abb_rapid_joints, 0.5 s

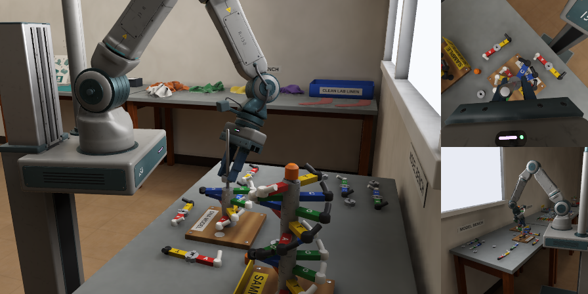R joints 6 32 1 122 -28 50 -25, 403 -111 924, -35 -32 -88, -67 74 0, 29. Torso joints 563. Base. Camera 489 -999 1253, -11 95 -28, 99 11 -1
MoveAbsJ [6.2,31.5,0.9,121.7,-27.8,50.0,-25.2], vmax, fine, tool0;
g_MoveTo 28.8;
Set_torso [562.9];
Set_base [0.0,0.0,0.0];

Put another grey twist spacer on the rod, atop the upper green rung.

MoveAbsJ [5.8,34.4,0.3,121.8,-28.8,47.1,-23.6], vmax, fine, tool0;
g_MoveTo 1.1;
